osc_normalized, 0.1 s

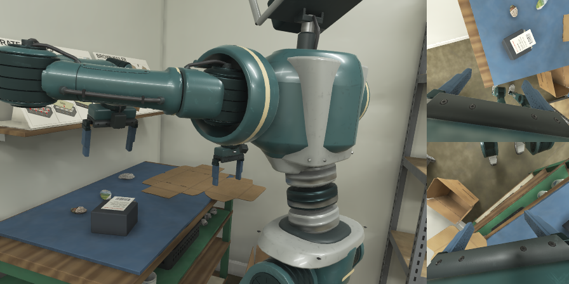R 384 -161 172, 0 0 -100, 0 100 0, 110. L 427 269 324, 25 0 -97, 0 -100 0, 110. Base. Camera -346 631 518, 70 -68 -19, -69 -72 6

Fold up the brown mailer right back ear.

[0.000, 0.000, 0.000, 0.000, 0.000, 0.000, -1.00, 0.000, 0.000, 0.000, 0.000, 0.000, 0.000, -1.00, 0.072, -0.109, 0.010]
